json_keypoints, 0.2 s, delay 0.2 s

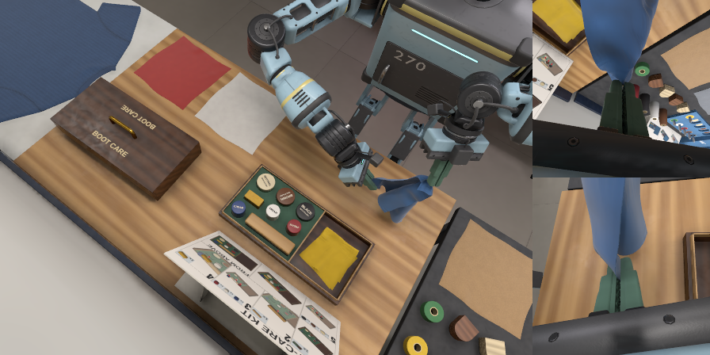R 427 46 137, -14 71 -69, 98 19 0, 2. L 435 142 308, 36 23 -91, -56 83 -1, 2. Base. Camera 926 -31 969, -37 -19 -91, -56 82 6
{"right": {"points": [443.9, -38.8, 220.1, 416.1, 44.3, 137.4, 437.6, 48.5, 137.3]}, "left": {"points": [392.2, 114.5, 417.2, 428.8, 150.8, 308.3, 440.9, 132.7, 308.5]}, "base": [0.0, 0.0, 0.000]}

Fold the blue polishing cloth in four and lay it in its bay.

{"right": {"points": [443.1, -58.1, 252.3, 419.9, 13.2, 157.7, 444.9, 16.8, 157.7]}, "left": {"points": [412.2, 118.9, 416.5, 430.5, 155.0, 302.8, 448.6, 137.8, 303.0]}}
